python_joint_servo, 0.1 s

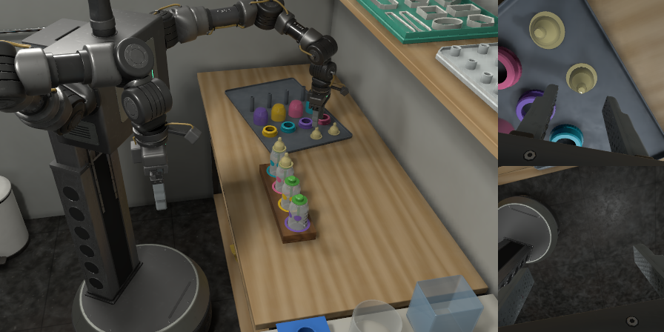R joints 155 48 -135 126 -74 36 -55, 393 -361 1180, 0 1 -100, 53 -85 0, 110. L joints 95 49 -122 72 -64 12 -70, 556 503 877, 0 0 -100, -9 -100 0, 50. Torso joints 763. Base. Camera 854 -1061 1855, -27 75 -61, 94 35 1
right.servo_j([2.700, 0.834, -2.356, 2.203, -1.286, 0.633, -0.963])
right.gripper.move(0.110)
left.servo_j([1.662, 0.853, -2.138, 1.255, -1.110, 0.202, -1.223])
left.gripper.move(0.050)
torso.move(0.763)
base.move(0.000, 0.000, 0.000)

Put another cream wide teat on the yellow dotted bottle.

left.servo_j([1.593, 0.833, -2.136, 1.210, -1.057, 0.195, -1.231])
